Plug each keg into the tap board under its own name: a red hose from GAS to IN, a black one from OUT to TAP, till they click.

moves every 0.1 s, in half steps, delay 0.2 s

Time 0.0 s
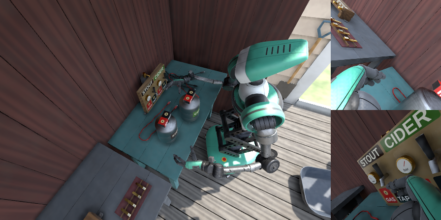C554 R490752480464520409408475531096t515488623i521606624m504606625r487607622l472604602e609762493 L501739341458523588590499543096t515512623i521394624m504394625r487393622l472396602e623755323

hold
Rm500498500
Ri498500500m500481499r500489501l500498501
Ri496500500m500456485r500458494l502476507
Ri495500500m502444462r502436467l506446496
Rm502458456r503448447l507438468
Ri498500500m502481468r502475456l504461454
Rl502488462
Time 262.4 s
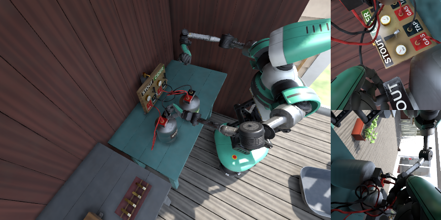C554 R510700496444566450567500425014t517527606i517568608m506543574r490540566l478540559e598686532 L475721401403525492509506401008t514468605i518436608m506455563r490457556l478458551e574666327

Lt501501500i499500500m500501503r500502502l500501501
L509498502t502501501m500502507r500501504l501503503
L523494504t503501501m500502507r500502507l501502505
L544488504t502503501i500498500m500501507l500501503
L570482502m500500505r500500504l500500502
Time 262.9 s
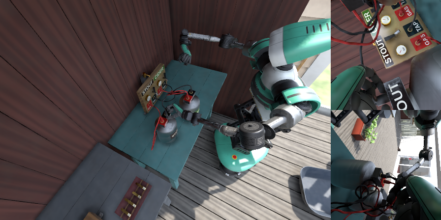C554 R510700496444566450567500425014t517527606i517568608m506543574r490540566l478540559e598686532 L477720401403525493509506401011t515471606i517434608m506457569r490459560l479461554e575665326

L585474493501502498500t501502500r500500502l500500502
L587470482504508495500r500500502
L581466467507510492500r500500502
L576464454505512491500m500500501r500500502l500500502
L571462448505514491500r500501501
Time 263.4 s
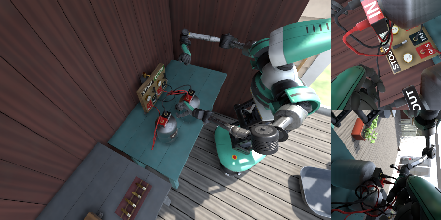C554 R510700496444566450567500426014t517527606i517568608m506543574r490540566l478540559e598686532 L496714398404527497505508400014t517473606i517432608m506457574r490459565l478461557e585658315

L567460444505512491500r500501501
L560462446507510492500
L547468454505508494500
L533480468501506496500
L514490483500504497500
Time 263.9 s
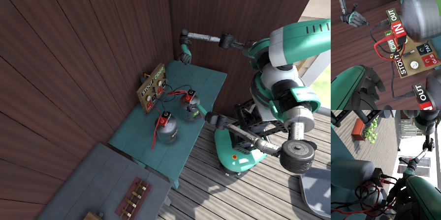C554 R510700496444566450567500426014t517527606i517568608m506543574r490540566l478540559e598686532 L512705386406533508497513401014t517473606i517432608m506457574r490460566l478461559e607660298

L503498497
hold
hold
hold
hold
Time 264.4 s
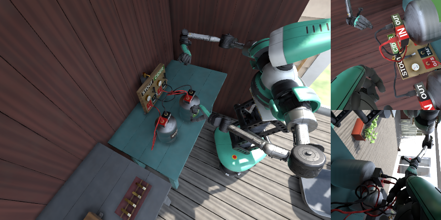C554 R510700496444566450567500425014t517527606i517568608m506543574r490540566l478540559e598686532 L514704384407534509495513401014t517473606i517432608m506457574r490460566l478461559e610661296

hold
hold
hold
hold
hold
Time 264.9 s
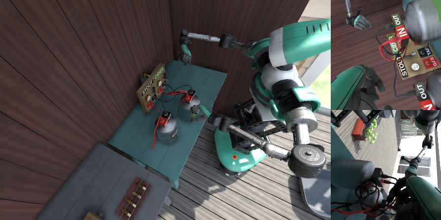C554 R510700496444566450567500425014t517527606i517568608m506543574r490540566l478540559e598686532 L514704384406534509495513401014t517473606i517432608m506457574r490460566l478461559e610661296

hold
hold
hold
hold
hold
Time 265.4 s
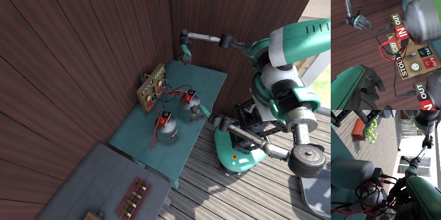C554 R510700496444566450567500425014t517527606i517568608m506543574r490540566l478540559e598686532 L514704384406534509495513401014t517473606i517432608m506457574r490460566l478461559e610661296

done
